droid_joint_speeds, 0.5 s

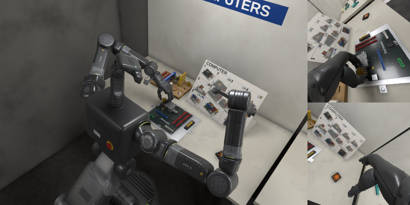R joints 150 86 -87 107 97 -107 22, 341 -444 334, 0 0 -100, 100 0 0, 96, tips 15 -12 123, 21 106 124, 4 106 125, -13 107 122, -28 104 102. L joints 127 36 -125 114 112 -30 -10, 439 50 67, 0 1 -100, -30 95 1, 34, tips 15 -22 124, 24 -71 125, 6 -71 125, -10 -40 66, -22 -39 59. Torso joints 205. Base. Camera -424 -666 1110, 53 49 -69, 69 -72 1

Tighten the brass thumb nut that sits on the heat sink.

[0.00, -0.01, 0.00, 0.00, 0.00, 0.00, 0.01, 0.00, 0.000, 0.000, 0.000, 0.000, 0.000, 0.000, 0.000, 0.000, 0.000, 0.000, 0.000, 0.000, 0.000, 0.000, 0.000, 0.42, -0.34, -0.47, 0.23, -1.19, 0.32, 2.04, 0.64, 0.000, 0.000, 0.000, 0.000, 0.000, 0.000, 0.000, 0.000, 0.000, 0.000, 0.000, 0.000, 0.000, 0.000, 0.000, 0.000, 0.000, 0.000, 0.000]
